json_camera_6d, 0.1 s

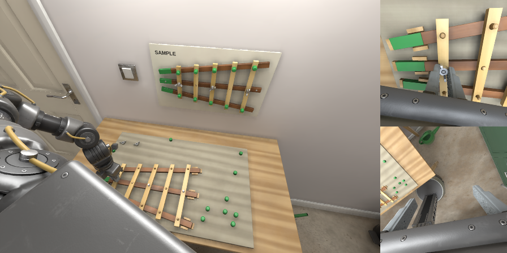R 519 119 221, 0 69 73, 84 39 -37, 110. L -344 237 780, 0 69 73, 91 29 -28, 15. Base. Head 33 47. Camera 781, 0 -69 -73
{"right": {"position": [0.519, 0.119, 0.221], "rotation": [0.541, -0.610, 0.578, 0.841, 0.393, -0.372], "gripper": 0.110}, "left": {"position": [-0.344, 0.237, 0.780], "rotation": [0.408, -0.665, 0.626, 0.913, 0.295, -0.282], "gripper": 0.015}, "base": [0.000, 0.000, 0.000], "head": [0.571, 0.813]}

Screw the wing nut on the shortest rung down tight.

{"right": {"position": [0.519, 0.119, 0.221], "rotation": [0.541, -0.610, 0.578, 0.841, 0.393, -0.372], "gripper": 0.110}, "left": {"position": [-0.344, 0.238, 0.780], "rotation": [0.834, -0.402, 0.377, 0.551, 0.605, -0.575], "gripper": 0.000}, "base": [0.000, 0.000, 0.000], "head": [0.571, 0.813]}
